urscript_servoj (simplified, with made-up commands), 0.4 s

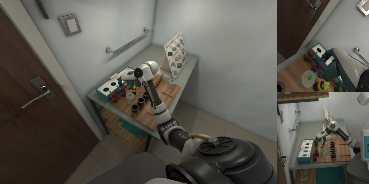R joints 29 15 109 44 -91 -26, 550 -206 135, 16 11 -98, 73 66 19, 38, tips 15 21 124, 23 74 125, 6 74 125, -10 40 66, -21 39 59. Torso joints 324. Base. Head -28 45. Camera 89 -41 623, 59 -33 -74, -47 -88 2
servoj([0.4983, 0.2683, 1.8977, 0.7626, -1.5831, -0.4520])
rq_move(154)
set_thumb([0.015, 0.021, 0.124])
set_index([0.023, 0.074, 0.125])
set_middle([0.006, 0.074, 0.125])
set_ring([-0.010, 0.040, 0.066])
set_little([-0.021, 0.039, 0.059])
set_torso([0.324])
set_base([0.000, 0.000, 0.0000])
set_head([-0.4886, 0.7864])

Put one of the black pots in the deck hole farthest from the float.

servoj([0.3050, 0.4522, 2.1947, 0.9700, -1.6739, -0.3519])
set_thumb([0.015, 0.020, 0.124])
set_ring([-0.010, 0.040, 0.065])
set_base([0.000, 0.000, 0.0003])
